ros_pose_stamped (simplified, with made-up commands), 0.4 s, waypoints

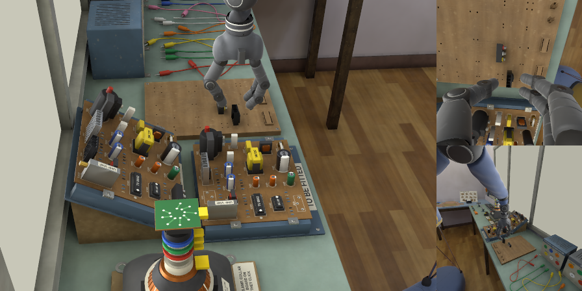R 737 -130 845, -1 0 -100, -95 -30 1, 42, tips 0 -33 177, 15 31 178, -15 32 178. Base. Camera 623 947 1591, 11 -76 -64, -99 -16 3
pose: {position: {x: 0.7371, y: -0.1297, z: 0.8453}, orientation: {x: 0.806, y: -0.593, z: -0.004, w: 0.002}}
gripper: {position: 0.0421}
thumb: {thumb_x: 0.0000, thumb_y: -0.0330, thumb_z: 0.1768}
index: {index_x: 0.0152, index_y: 0.0313, index_z: 0.1781}
middle: {middle_x: -0.0152, middle_y: 0.0318, middle_z: 0.1784}
base: {forward: 0.0000, left: 0.0000, turn_left: 0.000}

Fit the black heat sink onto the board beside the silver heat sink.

pose: {position: {x: 0.7368, y: -0.1284, z: 0.8331}, orientation: {x: 0.805, y: -0.593, z: -0.003, w: 0.002}}
gripper: {position: 0.0339}
thumb: {thumb_x: 0.0000, thumb_y: -0.0285, thumb_z: 0.1768}
index: {index_x: 0.0152, index_y: 0.0278, index_z: 0.1781}
middle: {middle_x: -0.0152, middle_y: 0.0278, middle_z: 0.1784}
base: {forward: 0.0000, left: 0.0001, turn_left: 0.000}
